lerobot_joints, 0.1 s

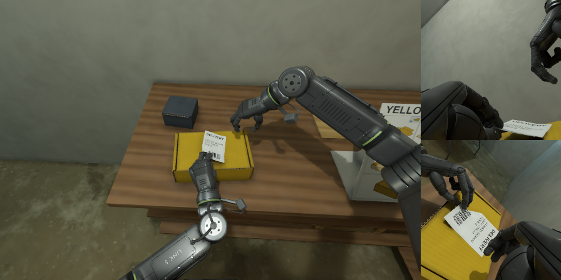R joints 62 39 -60 90 88 -70 -43, 546 -111 970, 9 -3 -100, 12 99 -2, 36, tips 13 15 104, 20 63 105, 5 63 105, -8 34 56, -18 33 50. L joints 3 8 -55 101 -90 -65 111, 473 3 919, 90 -9 -43, -42 -40 -81, 0, tips 12 -35 103, 20 -42 104, 6 -44 105, -9 -36 47, -18 -35 43. Torso joints 755. Base. Head 0 50. Camera 130 -1 1420, 64 0 -77, 0 -100 0
{"right_j1.pos": 61.9, "right_j2.pos": 38.8, "right_j3.pos": -60.2, "right_j4.pos": 90.2, "right_j5.pos": 87.7, "right_j6.pos": -69.8, "right_j7.pos": -42.7, "right_grip.pos": 44, "right_thumb_x.pos": 12.6, "right_thumb_y.pos": 14.9, "right_thumb_z.pos": 104.4, "right_index_x.pos": 19.9, "right_index_y.pos": 63.3, "right_index_z.pos": 105.4, "right_middle_x.pos": 5.4, "right_middle_y.pos": 63.3, "right_middle_z.pos": 105.1, "right_ring_x.pos": -8.4, "right_ring_y.pos": 33.8, "right_ring_z.pos": 55.5, "right_little_x.pos": -18.2, "right_little_y.pos": 32.9, "right_little_z.pos": 50.3, "left_j1.pos": 2.9, "left_j2.pos": 8.4, "left_j3.pos": -54.8, "left_j4.pos": 101.3, "left_j5.pos": -89.7, "left_j6.pos": -65.0, "left_j7.pos": 111.0, "left_grip.pos": 0, "left_thumb_x.pos": 11.7, "left_thumb_y.pos": -35.4, "left_thumb_z.pos": 102.9, "left_index_x.pos": 19.7, "left_index_y.pos": -42.0, "left_index_z.pos": 103.9, "left_middle_x.pos": 5.8, "left_middle_y.pos": -44.3, "left_middle_z.pos": 105.3, "left_ring_x.pos": -8.8, "left_ring_y.pos": -35.6, "left_ring_z.pos": 47.2, "left_little_x.pos": -18.4, "left_little_y.pos": -34.9, "left_little_z.pos": 43.1, "t1.pos": 754.5, "forward.pos": 0.0, "left.pos": 0.0, "turn_left.pos": 0.0, "pan.pos": -0.1, "tilt.pos": 50.4}

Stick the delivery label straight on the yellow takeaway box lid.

{"right_j1.pos": 61.9, "right_j2.pos": 38.8, "right_j3.pos": -60.2, "right_j4.pos": 90.3, "right_j5.pos": 87.7, "right_j6.pos": -69.8, "right_j7.pos": -42.7, "right_grip.pos": 44, "right_thumb_x.pos": 12.4, "right_thumb_y.pos": 15.1, "right_thumb_z.pos": 104.5, "right_index_x.pos": 19.9, "right_index_y.pos": 63.5, "right_index_z.pos": 105.5, "right_middle_x.pos": 5.3, "right_middle_y.pos": 63.1, "right_middle_z.pos": 105.3, "right_ring_x.pos": -8.6, "right_ring_y.pos": 33.8, "right_ring_z.pos": 56.0, "right_little_x.pos": -17.6, "right_little_y.pos": 32.9, "right_little_z.pos": 50.8, "left_j1.pos": 2.9, "left_j2.pos": 8.4, "left_j3.pos": -54.8, "left_j4.pos": 101.3, "left_j5.pos": -89.7, "left_j6.pos": -65.0, "left_j7.pos": 111.0, "left_grip.pos": 0, "left_thumb_x.pos": 11.7, "left_thumb_y.pos": -40.7, "left_thumb_z.pos": 101.2, "left_index_x.pos": 19.7, "left_index_y.pos": -43.0, "left_index_z.pos": 103.9, "left_middle_x.pos": 4.7, "left_middle_y.pos": -38.7, "left_middle_z.pos": 102.4, "left_ring_x.pos": -9.0, "left_ring_y.pos": -35.8, "left_ring_z.pos": 47.1, "left_little_x.pos": -17.9, "left_little_y.pos": -34.1, "left_little_z.pos": 42.8, "t1.pos": 754.5, "forward.pos": 0.1, "left.pos": 0.0, "turn_left.pos": 0.0, "pan.pos": -0.1, "tilt.pos": 50.4}
